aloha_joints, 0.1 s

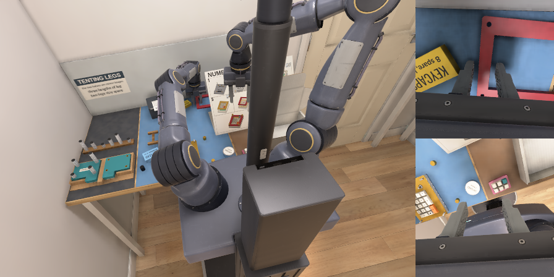R joints -27 11 15 113 -19 70 66, 311 -60 1117, 0 0 -100, -27 -96 0, 50. L joints -6 82 15 32 -39 68 18, 698 75 867, 11 0 -99, -7 -100 -1, 31. Torso joints 572. Base. Camera -325 138 1590, 70 -6 -71, -19 -98 -10
[-0.105, 1.434, 0.261, 0.551, -0.675, 1.182, 0.317, 0.28, -0.468, 0.199, 0.262, 1.977, -0.336, 1.228, 1.156, 0.45, 0.572, 0.000, 0.000, 0.000]

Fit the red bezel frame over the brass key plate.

[-0.103, 1.434, 0.264, 0.550, -0.673, 1.182, 0.314, 0.28, -0.468, 0.199, 0.262, 1.977, -0.336, 1.228, 1.155, 0.45, 0.572, 0.000, 0.000, 0.000]
